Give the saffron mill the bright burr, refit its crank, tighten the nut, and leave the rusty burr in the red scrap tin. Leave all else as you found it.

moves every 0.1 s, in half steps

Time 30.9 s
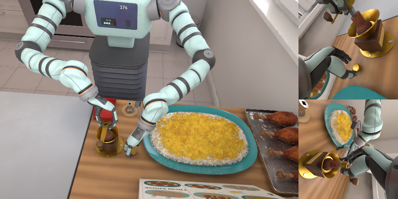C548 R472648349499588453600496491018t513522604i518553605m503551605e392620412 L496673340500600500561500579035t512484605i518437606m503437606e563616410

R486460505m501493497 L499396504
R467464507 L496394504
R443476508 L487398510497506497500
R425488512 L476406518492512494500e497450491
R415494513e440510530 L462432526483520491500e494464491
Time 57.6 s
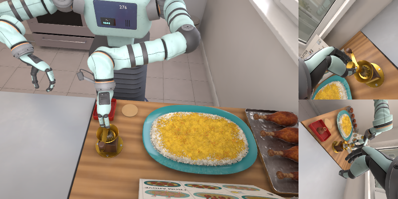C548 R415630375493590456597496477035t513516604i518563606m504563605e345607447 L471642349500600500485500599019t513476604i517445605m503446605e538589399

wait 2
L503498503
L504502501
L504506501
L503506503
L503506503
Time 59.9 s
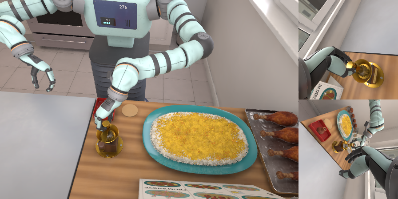C548 R415630375493590456597496477035t513516604i518563606m504563605e345607447 L472646349500600499562501579018t513476604i517445605m503446605e552597402

L499498499t500496499i500503499m500501499
L499498496t500501500i500499500m500499500
L496498493i500498500m500498500
L494498491t500500499i500497500m500497500
L494496489t500499499i500496500m500497500
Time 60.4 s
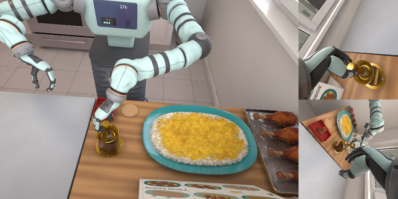C548 R415630375493590456597496477035t513516604i518563606m504563605e345607447 L471646348500600500562500579026t514483605i518444605m503445605e550597402

L499496479t500501499i500494500m500493500
L502496470t499502499i500492500m500491500
L496496467
L486498472t498495500
L475496486t500492500
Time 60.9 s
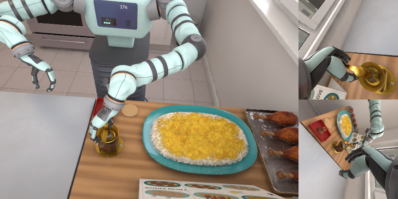C548 R415630375493590456597496477035t513516604i518563606m504563605e345607447 L470646340500600500562500579045t510493604i518435605m503435605e545598401

L466494502t502492500
L470494524t505493500
L483496539t509496501
L499496548t509503501
L518498544t508509502
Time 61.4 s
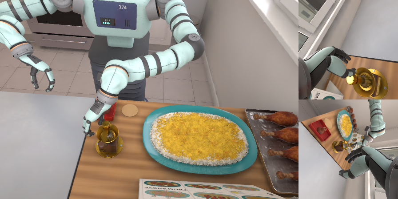C548 R415630375493590456597496477035t513516604i518563606m504563605e345607447 L464645347500600499562500578032t515479604i518435605m503435605e544597400

R506496503 L531500517t503511502
L533498488t499506501
L524498473t497502500
L513498470t494500499
L499498470t493495499
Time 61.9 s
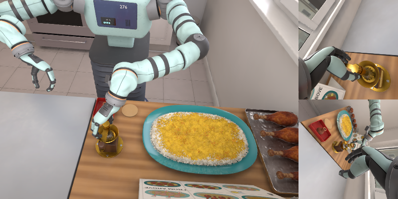C548 R415630375493590456597496477035t513516604i518563606m504563605e345607447 L471646344500600500562500579047t516494605i518435605m503435605e548598401

L486498474500500500500t494491499
L475496486t498489499
L467496504t502490500
L473496524t504493500
L483496539t507497501e503490500
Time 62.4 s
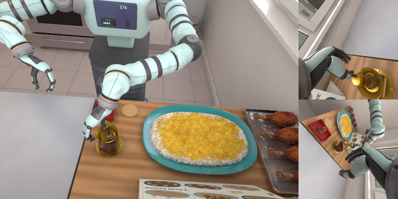C548 R415630374493590456597496477035t513516604i518563606m504563605e345607447 L465646342500600500562500578029t507476602i518435605m503435605e542598400

L501498547t509504502
L518498544t508510502
L531500517t504513502
L534500489t500510501
L524498473t497505500
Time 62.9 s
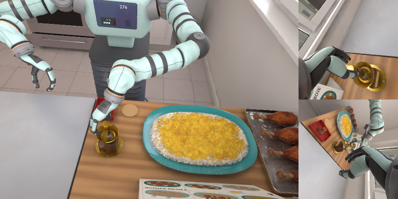C548 R415630375493589456597496477035t513516604i518563606m504563605e345607447 L470646346500600500562500579042t518489605i518435605m503435605e548596401

L513496470t495501500
L499496470t494496500
L486496474t495493500
L473496487t498491500
L467496504t501491500
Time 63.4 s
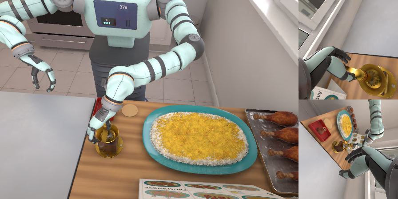C548 R415630375493590456597496477035t513516604i518563606m504563605e345607447 L468646340500600500562500579043t507490604i518435605m503435605e544597400

L473496524t504493500
L483496539t508496500
L497496548t510502501
L515498547t509510502
L538500530t505513502
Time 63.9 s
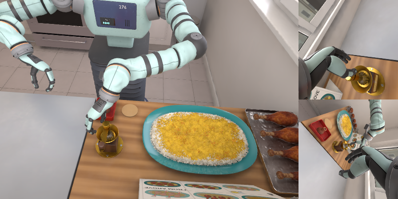C548 R415630375493590456597496477035t513516604i518563606m504563605e345607447 L465646348500600499562500579032t515479604i518435605m503435605e546596401

L547498510t501509501
L530498502t498504500
hold
L500496503t497500500
hold
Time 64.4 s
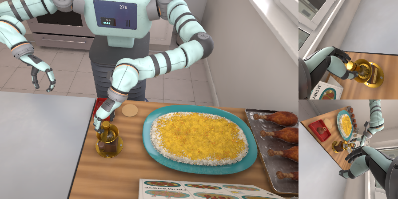C548 R415630375493590456597496477035t513516604i518563606m504563605e345607447 L472646349500600500562500579040t513487605i518435605m503435605e552596402

L500496500
L499498479
L493498459
L486496460
L483496472
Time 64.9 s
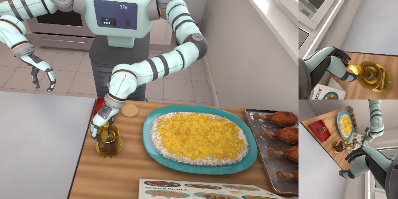C548 R415630375493590456597496477035t513516604i518563606m504563605e345607447 L470646341500600500562500579046t509493605i518435605m503435605e547597401

L473496487t503492500
L467496504t505492500
L473496524t508492500
L483496539t510497500
L499498548t509503500
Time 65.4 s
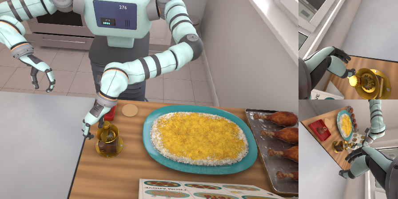C548 R415630375493590456597496477035t513516604i518563606m504563605e345607447 L464646345500600500562500578031t514478603i518435605m503435605e543597400

L518498544t506508501
L530498516t502507501
L533498488t498504501
L524498473t496503500
L512498472t494500500
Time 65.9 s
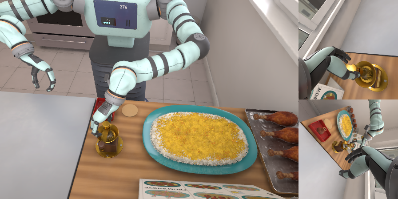C548 R415630375493590456597496477035t513516604i518563606m504563605e345607447 L470646345500600500562500579046t517493605i518435605m503435605e548597401

L499496470t493495499
L486496472t494491500
L475496486t498488500e465496493
L467496504t502489500
L473494524t505492500
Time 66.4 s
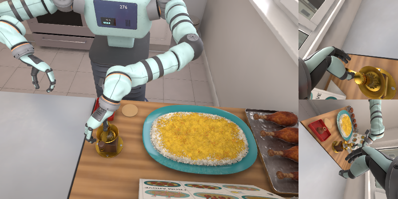C548 R415630374493590456597496477035t513516604i518563606m504563605e345607447 L466646340500600500562500579037t506485604i518435605m503435605e542597400

L483496539t507497500
L499498545t508503501
L516500543t507509501
L531498517t504511501
L534498489t500508501
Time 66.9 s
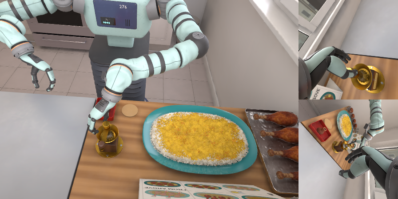C548 R415630375493589456597496477035t513516604i518563606m504563605e345607447 L468646348500600500562500579038t517485604i518435605m503435605e548596401

L523498475
L510498470t495501500
L499498467t493496500
L486496472t494491500
L473496484t497487500
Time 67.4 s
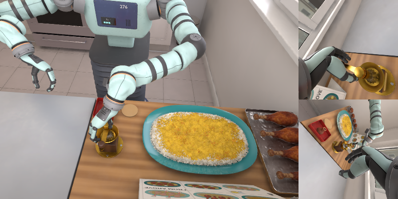C548 R415630375493590456597496477035t513516604i518563606m504563605e345607447 L469646341500600500562500579048t509495604i518435605m503435605e545597401

L465496501t502488500
L469494522t505490499
L478496541t507495500
L498498552t507501500
L518498550t506505501
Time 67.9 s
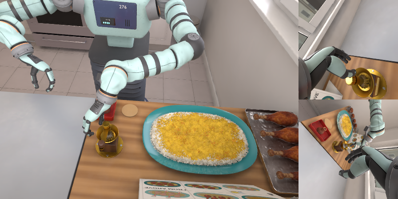C548 R415630375493590456597496477035t513516604i518563606m504563605e345607447 L464646348500600499562500579033t513480604i518435605m503435605e544597400

L534496520t502506501
L538498488t500505501
L526498472
L512498466t497502500
L498496466
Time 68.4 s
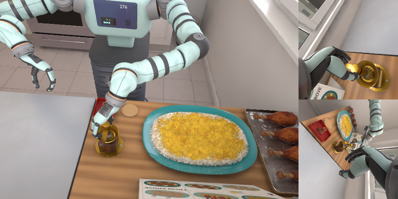C548 R415630375493590456597496477035t513516604i518563606m504563605e345607447 L471646343500600500562500579047t514494605i518435605m503435605e548597401

L485496470t496493499
L472496483t499489499
L463496500t502489500
L466496522t505492500e482492496
L478496541t507496501
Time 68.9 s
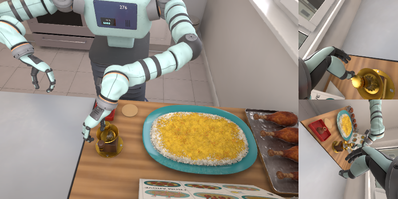C548 R415630374493590456597496477035t513516604i518563606m504563605e345607447 L464646342500600500562500578032t508479603i518435605m503435605e541597400

L498496552t509501501
L521496553t506505501
L539496529t501506500
L547496505t499505500
L531498498t498504500
